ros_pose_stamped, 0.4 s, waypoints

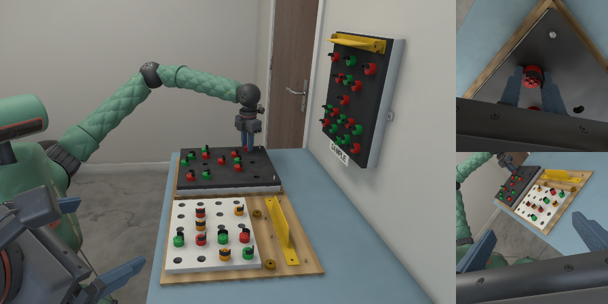R 493 -568 310, 43 81 -40, 73 -57 -37, 110. L 810 235 70, 0 0 -100, 50 -87 0, 26. Base. Camera 617 -887 561, 9 91 -41, 99 -10 1
right_pose: {position: {x: 0.4929, y: -0.5676, z: 0.3105}, orientation: {x: -0.791, y: -0.273, z: -0.399, w: 0.375}}
right_gripper: {position: 0.1100}
left_pose: {position: {x: 0.8098, y: 0.2354, z: 0.0702}, orientation: {x: -0.966, y: -0.258, z: 0.000, w: 0.001}}
left_gripper: {position: 0.0264}
base: {forward: 0.0000, left: 0.0000, turn_left: 0.000}

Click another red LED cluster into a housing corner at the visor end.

right_pose: {position: {x: 0.4924, y: -0.5676, z: 0.3104}, orientation: {x: -0.791, y: -0.273, z: -0.399, w: 0.375}}
left_pose: {position: {x: 0.8099, y: 0.2356, z: 0.0719}, orientation: {x: -0.966, y: -0.258, z: -0.004, w: 0.000}}
left_gripper: {position: 0.0414}
